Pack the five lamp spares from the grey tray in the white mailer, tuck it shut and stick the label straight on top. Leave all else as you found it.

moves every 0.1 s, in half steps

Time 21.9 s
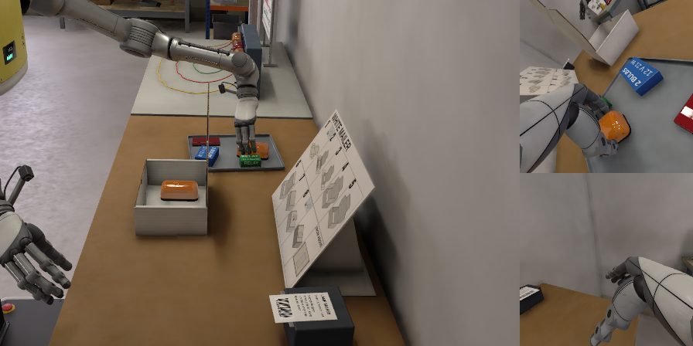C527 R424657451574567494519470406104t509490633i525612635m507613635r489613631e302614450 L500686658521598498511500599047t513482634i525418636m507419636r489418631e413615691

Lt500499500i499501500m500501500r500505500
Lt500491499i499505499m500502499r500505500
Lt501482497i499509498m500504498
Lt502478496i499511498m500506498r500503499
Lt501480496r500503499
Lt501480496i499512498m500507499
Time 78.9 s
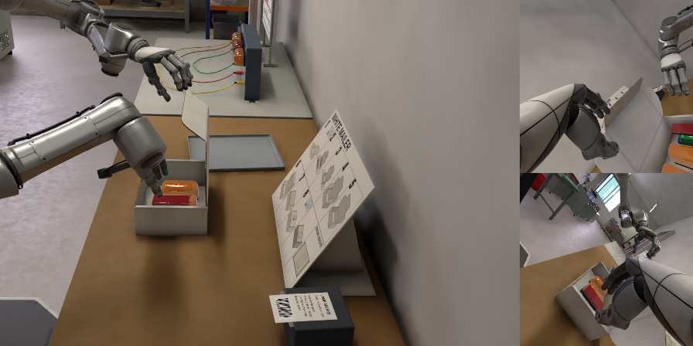C527 R451654532520593532470475592038t514524634i525578635m507578635r489579631e377615448 L451627608548580465437559551055t513485634i525414635m506413635r488413632e366602714

R505456494498488489500m500502500r500502500 L505506536524526511500
R506458492500488490500t499497500i500503500m500503500r500503500 L507508530521528506500
R506458492500488490500r500501500 L510508527520530500500
R505460494500488490500t499496500i500503500m500503500r500503500 L512506521519532494500
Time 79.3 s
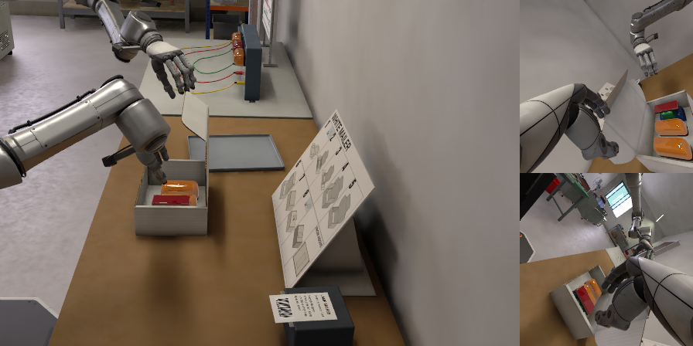C527 R452645530525591533459479589044t514521634i525581635m507581635r489582631e379611447 L453629615538588470448547571056t513485634i525414635m506413635r488413632e370581718

R508460493500488490500t500498500i500501500m500501500r500501500 L514506515517532490500
R510464493501488488500t499497500i500503500m500503500r500504500 L514506508514532488500
R512472494501488488500t500499500i500502500m500502500r500502500 L514506505512532487500
R514476495500490490500t499496500i500504500m500504500r500504500 L514506505512532487500
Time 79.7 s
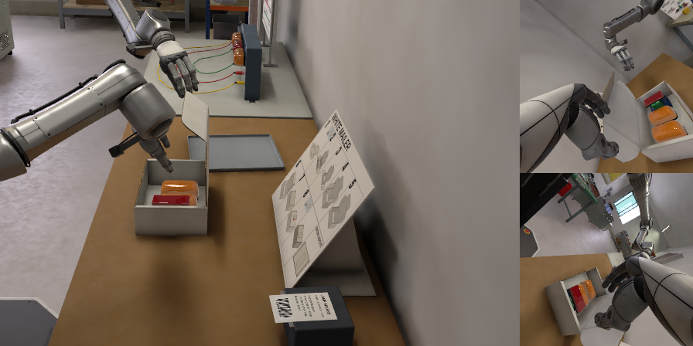C527 R455637529529588536450482585050t513518634i525584635m507584635r489585631e382608447 L456631618539587471471542586056t513485634i525414635m506413635r488413632e375571716

R515474496500490490500t500499500i500501500m500501500r500501500 L514506505514530485500
R517478498498488489500t500497500i500502500m500502500r500502500 L515506504512530484500
R520484497498488489500 L514506505512532484500
R521488498500488490500 L514506505511532486500
